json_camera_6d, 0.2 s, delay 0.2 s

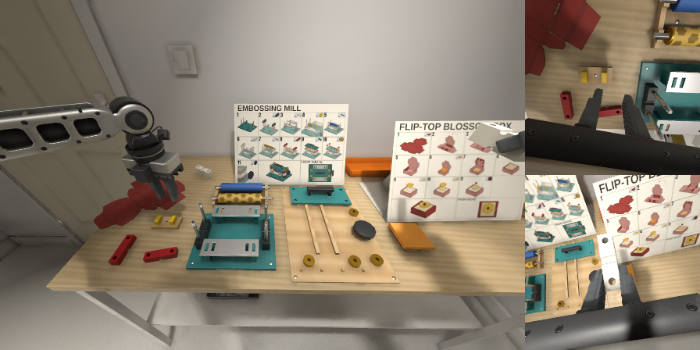R 394 -47 268, 0 24 97, 100 0 0, 20. L -250 52 461, 0 79 61, 98 12 -16, 30. Base. Head 0 37. Camera 441, 0 -80 -61
{"right": {"position": [0.394, -0.047, 0.268], "rotation": [0.002, -0.972, 0.236, 1.000, 0.001, -0.001], "gripper": 0.020}, "left": {"position": [-0.250, 0.052, 0.461], "rotation": [0.201, -0.596, 0.777, 0.980, 0.124, -0.159], "gripper": 0.030}, "base": [0.000, 0.000, 0.000], "head": [-0.001, 0.651]}

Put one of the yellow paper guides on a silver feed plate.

{"right": {"position": [0.394, -0.047, 0.268], "rotation": [0.001, -0.972, 0.235, 1.000, 0.001, -0.001], "gripper": 0.000}, "left": {"position": [-0.269, 0.092, 0.492], "rotation": [0.031, -0.608, 0.794, 1.000, 0.020, -0.024], "gripper": 0.030}, "base": [0.000, 0.000, 0.000], "head": [-0.004, 0.651]}
